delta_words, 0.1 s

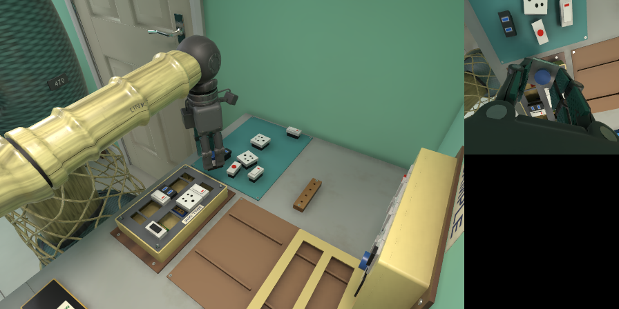R -69 429 521, 1 100 -1, 35 -1 -94, 43. Camera 1321, -2 64 77, 100 4 0

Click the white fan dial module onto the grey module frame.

R left 44 down 1 near 34 ccw 10 tipleft 1 close 10
